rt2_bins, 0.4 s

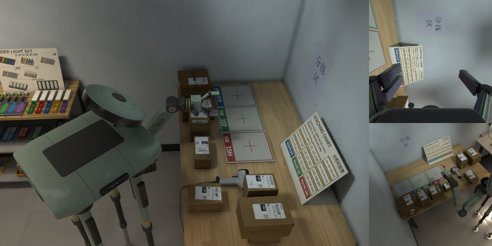R 718 -23 354, 77 -64 0, 0 0 100, 120. Base. Camera -283 -858 1438, 49 54 -69, 74 -68 -1

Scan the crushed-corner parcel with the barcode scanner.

0 128 128 128 128 128 128 0 182 192 128
